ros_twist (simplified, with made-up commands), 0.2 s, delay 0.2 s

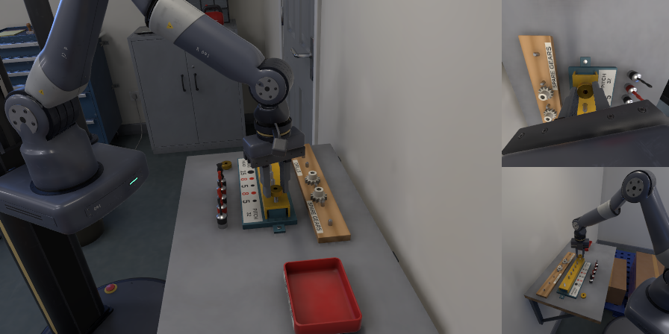R 556 105 79, 0 0 -100, -68 -73 0, 28. Base. Camera 815 -479 502, -41 76 -50, 90 44 -7

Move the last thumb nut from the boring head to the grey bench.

twist: {linear: {x: -0.004, y: -0.039, z: 0.033}, angular: {x: 0.00, y: -0.01, z: -0.85}}
gripper: {position: 0.000}
cmd_vel: {linear: {x: 0.000, y: 0.000}, angular: {z: 0.00}}
